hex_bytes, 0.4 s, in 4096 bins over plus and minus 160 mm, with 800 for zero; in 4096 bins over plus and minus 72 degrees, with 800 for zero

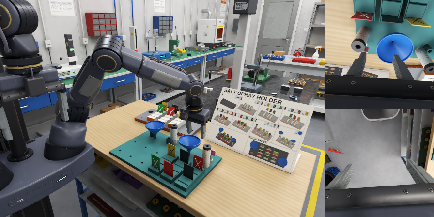R -281 220 431, 0 100 0, 65 0 76, 110. L 143 442 787, 14 97 18, -78 0 63, 55. Base. Camera 601, 0 39 92, 100 0 0

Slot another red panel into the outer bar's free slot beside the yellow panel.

7FE7F8801800800800000A9060C8F980C7CE80E800800800800
